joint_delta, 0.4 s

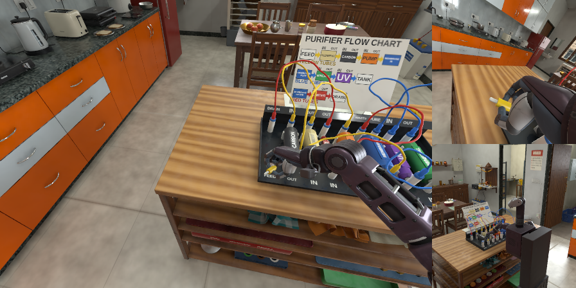R joints 44 45 -47 104 74 -57 10, 501 -81 137, -11 34 -94, 79 60 13, 3, tips 15 28 90, 16 49 91, 5 38 53, -9 35 47, -18 35 43. Torso joints 746. Base. Head 10 46. Camera 130 12 608, 69 13 -72, 18 -98 0

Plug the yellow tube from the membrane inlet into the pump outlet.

R546582553594525487437497t503519489i504481487m500500500r500500500l500500500 B500500500
